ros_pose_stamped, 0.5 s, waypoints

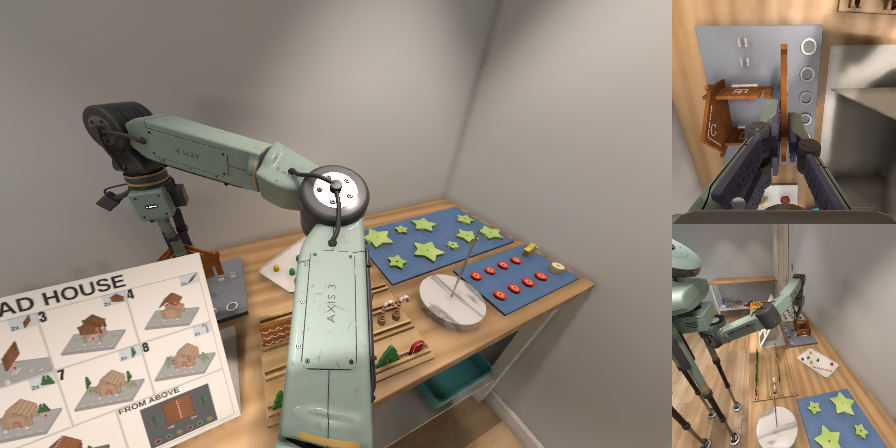R 735 114 1047, -2 0 -100, -100 4 2, 6. Base. Head -24 33. Camera 237 -36 1368, 76 -34 -55, -41 -91 0
pose: {position: {x: 0.7351, y: 0.1135, z: 1.0473}, orientation: {x: 0.694, y: -0.720, z: -0.006, w: 0.005}}
gripper: {position: 0.0058}
base: {forward: 0.0000, left: 0.0000, turn_left: 0.000}
head: {pan: -0.418, tilt: 0.584}

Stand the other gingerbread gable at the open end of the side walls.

pose: {position: {x: 0.7701, y: 0.1679, z: 1.0403}, orientation: {x: 0.698, y: -0.716, z: -0.004, w: 0.002}}
gripper: {position: 0.0070}
base: {forward: -0.0005, left: -0.0005, turn_left: 0.000}
